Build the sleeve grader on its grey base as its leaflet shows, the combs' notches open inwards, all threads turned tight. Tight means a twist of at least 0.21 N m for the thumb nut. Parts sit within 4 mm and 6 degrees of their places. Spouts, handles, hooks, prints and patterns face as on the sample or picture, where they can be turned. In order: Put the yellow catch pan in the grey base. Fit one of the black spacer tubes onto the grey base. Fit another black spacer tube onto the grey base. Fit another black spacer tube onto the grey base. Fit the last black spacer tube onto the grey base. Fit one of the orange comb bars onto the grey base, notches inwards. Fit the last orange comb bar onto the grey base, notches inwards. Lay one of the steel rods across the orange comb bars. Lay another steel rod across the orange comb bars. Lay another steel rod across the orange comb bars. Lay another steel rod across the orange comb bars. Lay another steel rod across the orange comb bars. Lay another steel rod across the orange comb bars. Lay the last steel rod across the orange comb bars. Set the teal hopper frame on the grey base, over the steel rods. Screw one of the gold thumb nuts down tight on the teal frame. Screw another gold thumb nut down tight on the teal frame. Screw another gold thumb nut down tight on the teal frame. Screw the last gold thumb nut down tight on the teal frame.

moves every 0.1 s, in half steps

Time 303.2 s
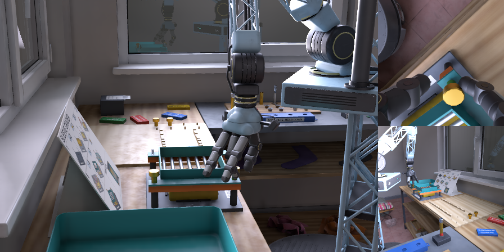C516 R538626588499600499437499422039t500473675i530624657m500536680r470624658e543466661

R458502530m500489498
R458502502m500487497
R457502463m500486497
R482502449t500499500m500494499
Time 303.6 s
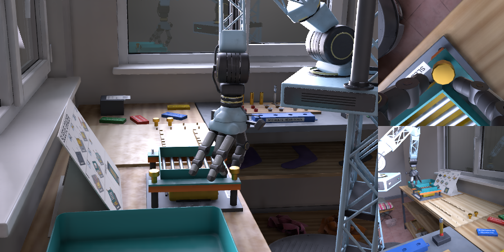C516 R530626590500600499436499423032t500472676i530624657m500527678r470625657e538469664

R514500460m500501501
R533498459m500504501
R533500459t500508498
R541502501t500512497
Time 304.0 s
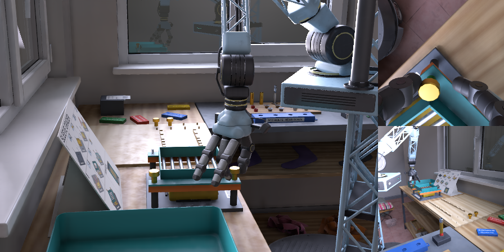C516 R532626583500600500437500423041t500462678i530624657m500526678r470625657e539470658

R548500550t500513497e526468515
R524498559t500507498
R485498538t500501500
R462502528t500498501m500493498
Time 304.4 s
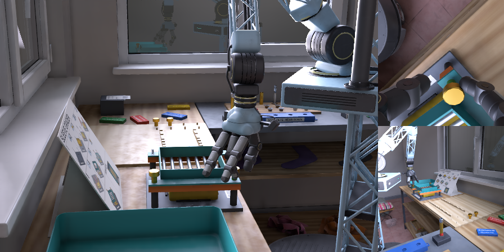C516 R537626588499600499437499422040t500474675i530624657m500536680r470625657e542466661

R458502530m500488498
R457502500t500498501m500486498
R455502464m500485497
R482502451m500494499
